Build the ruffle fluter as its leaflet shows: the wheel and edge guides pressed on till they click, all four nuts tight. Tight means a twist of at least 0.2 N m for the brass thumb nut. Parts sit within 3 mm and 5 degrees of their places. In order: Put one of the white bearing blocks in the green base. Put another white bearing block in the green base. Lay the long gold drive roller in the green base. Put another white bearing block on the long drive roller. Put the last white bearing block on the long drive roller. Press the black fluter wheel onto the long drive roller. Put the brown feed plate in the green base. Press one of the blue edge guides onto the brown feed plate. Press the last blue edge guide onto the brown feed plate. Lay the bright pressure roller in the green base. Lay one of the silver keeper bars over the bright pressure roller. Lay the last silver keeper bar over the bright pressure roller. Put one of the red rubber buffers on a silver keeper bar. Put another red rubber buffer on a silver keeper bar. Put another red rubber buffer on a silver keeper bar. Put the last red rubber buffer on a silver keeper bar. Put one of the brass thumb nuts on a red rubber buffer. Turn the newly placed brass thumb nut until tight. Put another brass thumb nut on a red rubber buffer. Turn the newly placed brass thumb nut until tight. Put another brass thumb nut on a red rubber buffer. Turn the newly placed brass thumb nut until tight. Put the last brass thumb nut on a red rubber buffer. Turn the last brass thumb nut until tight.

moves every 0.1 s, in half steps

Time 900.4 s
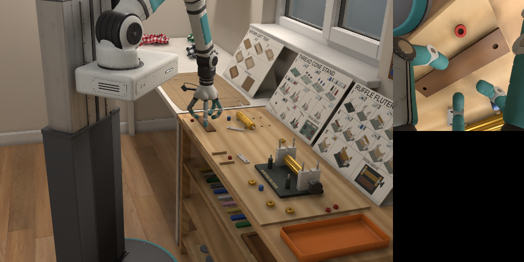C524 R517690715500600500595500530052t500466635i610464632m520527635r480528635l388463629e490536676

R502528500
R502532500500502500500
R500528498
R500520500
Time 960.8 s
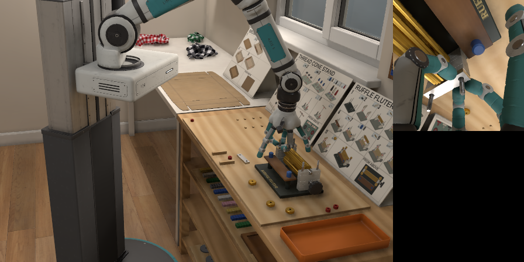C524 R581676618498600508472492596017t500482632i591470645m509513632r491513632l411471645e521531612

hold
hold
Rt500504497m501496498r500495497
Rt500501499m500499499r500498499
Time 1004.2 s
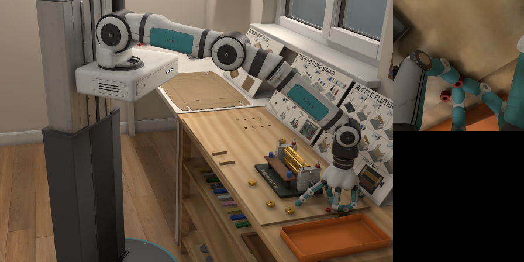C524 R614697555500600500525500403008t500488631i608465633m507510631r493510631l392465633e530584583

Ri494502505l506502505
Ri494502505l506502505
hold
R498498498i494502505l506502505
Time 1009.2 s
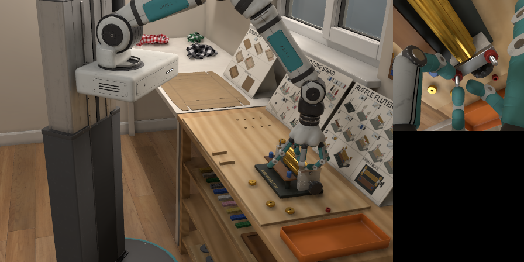C524 R591671575500600500527500404024t500479632i602467639m511517632r488516632l401468641e522536592

R498436500t500499501i511496491m502501501r499502501
R498444500i507498494
R496464498i505499496
R498482498i503499497l491497492
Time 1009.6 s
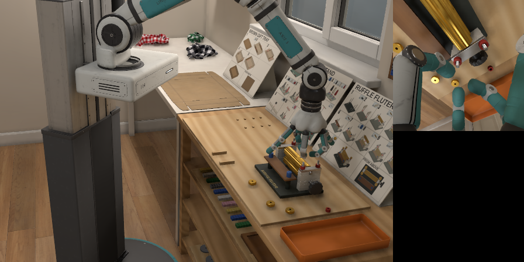C524 R591661576500600500527499404026t500479633i612464630m513517633r488517632l395466636e518529593

hold
Ri501499498l494498494
Ri503499497
Rl499500499
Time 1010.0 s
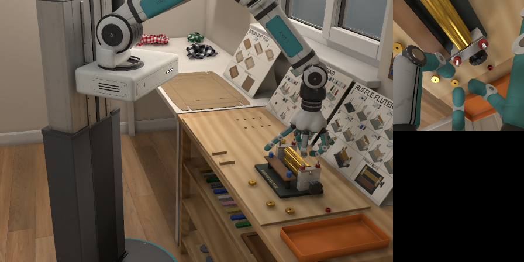C524 R591661576500600500527500404026t500479633i610464632m513517633r488517632l388463629e518529593

Rt500492507m504507507r495507507
Rt500474515m517524516r483524516
Rt500451516m530542516r470542516
Rt500444506m531542507r469542507
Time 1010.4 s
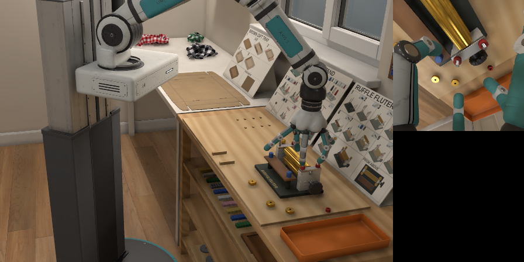C524 R591661576500600500527500404102t500441650i612464630m535548651r466548651l387463629e518529593

Rm524533498r476533498
Rt500479496
hold
Rr498503499
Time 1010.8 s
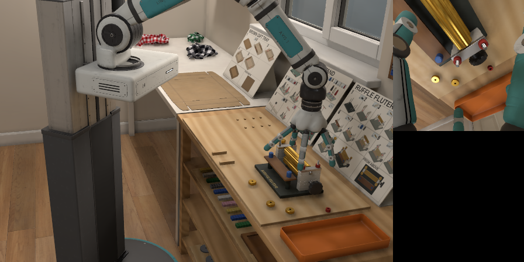C524 R591661576500600500527500404158t500411647i612463630m552572647r448572647l387463629e518529593

Rt500498500
Rt500499500
Rt500505500i501500499m499499500r501499500
R500494496t500509500m497496500r503496500
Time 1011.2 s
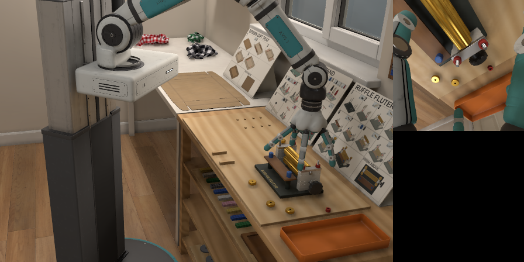C524 R591661576500600500527500404158t500413647i611464631m552571647r448572647l387463629e518529593

R503492492t500511500m495494500r505493500
R505492489t500510500m495492500r506492500
R503492488t500508500m494492500r506492500
R505494485t500506500m494492500r506492500
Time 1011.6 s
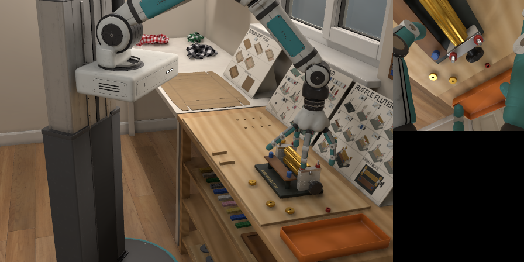C524 R592660573500600500527500404135t500426647i611464631m545561647r455562647l387463629e518529593

R508494481t500504499m494492499r506492499
R514496475t500505500m494492500r506491500
R515498470t500506500m494491500r506491500
R515500470t500507500m494491500r506491500
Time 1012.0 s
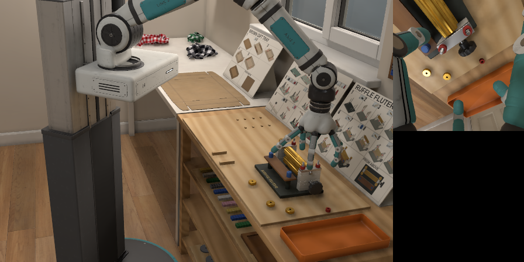C524 R596659568500600500527500404113t500432647i611464631m537551647r463551647l387463629e519532590

R517498470t500507500m493491500r507491500
R519500468500502500500t500508500m493491500r507491500
R519502464t500508500m493491500r507491500
R520504462t500508500m493491500r507491500
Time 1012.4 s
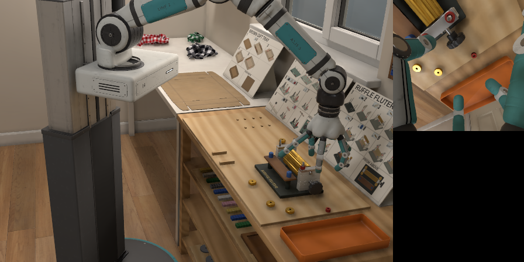C524 R601660561500600500526500403089t500442647i611464631m529540647r471540647l387463629e521537587

R521504464t500508500m493491500r507490500
R517508468t500509500m493490500r507490500
R514514475t500510500m493490500r507490500
R512518479t500511500m493490500r507491500
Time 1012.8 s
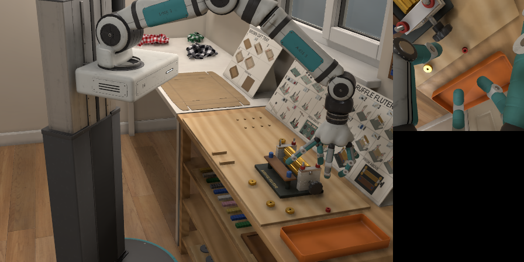C524 R605663554500600500526500403062t500454647i611464631m521529647r479529647l387463629e523544584

R510520481t500511500m493490500r507491500
R506522481t500511500m493491500r507490500
R506524483t500510500m496495500r503495500
R503524490t500511500m496495499r503495499
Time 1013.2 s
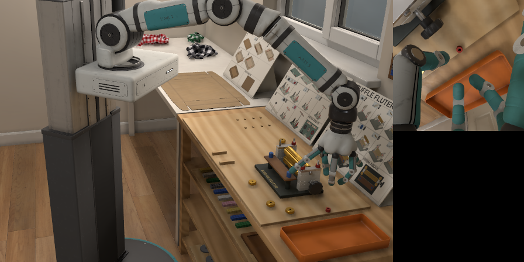C524 R607668551500600500526500403038t500468647i611464631m514520647r486520647l387463629e525551582

R500526496t500511499m498496499r502496499
R500528498t500508500
R500530498t500503499m497496499r503496499l501500501
R500526498t500501500m499499500r501500500l501500500
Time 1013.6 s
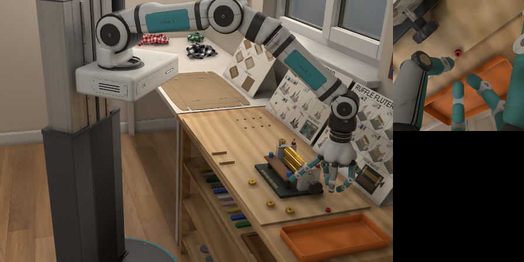C524 R607675550500600500526500403025t500477646i611464631m511515646r488515646l387463629e526557581

R496524498t500503500l501500500
R498524498t500504499m499498499r501498499l500500501
R498524498t500509496i499500501m496494497r505493497l502501502
R498520500t500501501i502499498m501501501r500500501l499500500
